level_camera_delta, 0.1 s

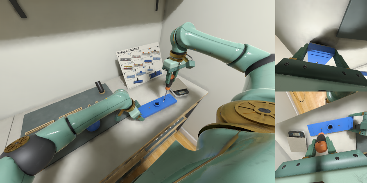R 178 304 401, 1 100 -1, -86 1 -51, 31. L 7 494 311, 39 90 20, -47 0 88, 79. Base. Head -37 44. Camera 521, 0 70 72, 100 0 0

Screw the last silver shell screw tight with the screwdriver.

R501500501499443499491 L500501500500500500490 B500500500
